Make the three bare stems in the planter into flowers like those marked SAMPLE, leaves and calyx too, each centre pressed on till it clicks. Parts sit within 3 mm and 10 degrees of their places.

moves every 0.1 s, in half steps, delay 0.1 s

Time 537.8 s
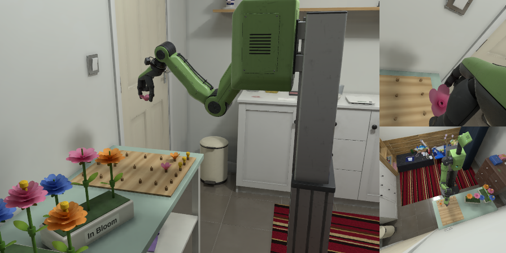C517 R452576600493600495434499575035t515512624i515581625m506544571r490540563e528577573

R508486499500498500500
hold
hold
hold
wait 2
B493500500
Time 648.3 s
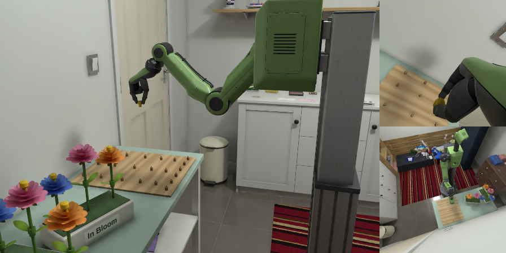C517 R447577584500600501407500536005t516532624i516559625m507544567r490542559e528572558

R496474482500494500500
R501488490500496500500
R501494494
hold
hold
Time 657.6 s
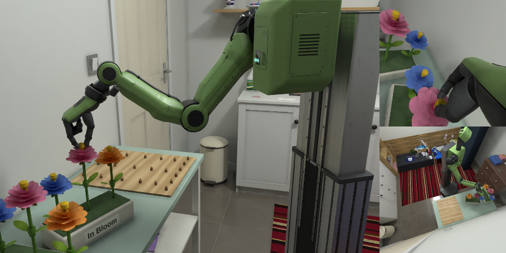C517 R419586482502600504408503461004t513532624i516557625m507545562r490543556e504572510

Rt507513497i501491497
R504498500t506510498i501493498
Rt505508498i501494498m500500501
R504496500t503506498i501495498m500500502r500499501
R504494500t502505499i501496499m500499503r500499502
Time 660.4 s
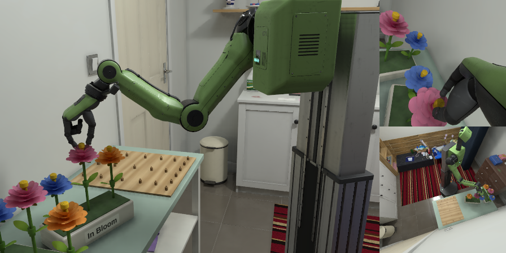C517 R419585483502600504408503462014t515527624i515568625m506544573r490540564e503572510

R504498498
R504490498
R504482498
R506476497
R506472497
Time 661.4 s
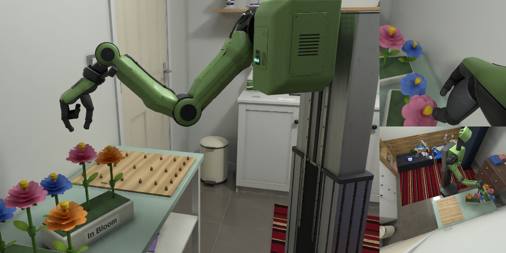C517 R419569483502600503408503462014t515527624i515568626m506544574r490540566e497565508

R506448497
R506462499
R508474499
R506486499
hold
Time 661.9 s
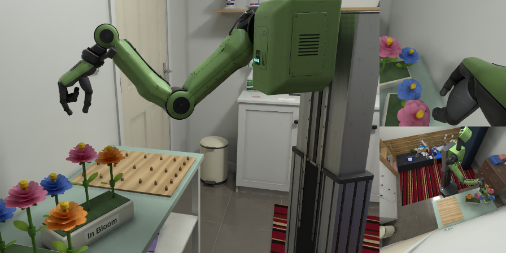C517 R419560483502600503408503462014t515527624i515568626m506544574r490540566e493561507

hold
R506502497
hold
hold
hold
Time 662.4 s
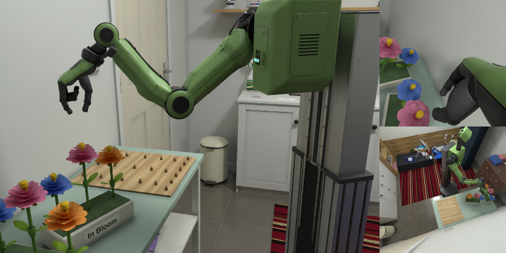C517 R419560483502600503408503462014t515527624i515568626m506544574r490540566e493561507

hold
hold
hold
hold
hold
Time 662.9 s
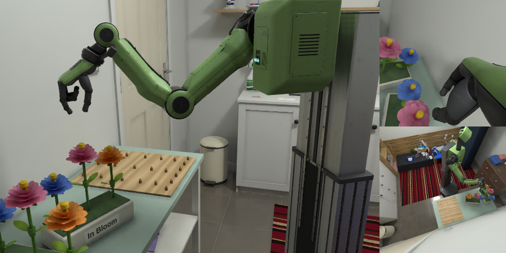C517 R419560483502600503408503462014t515527624i515568626m506544574r490540566e493561507

done
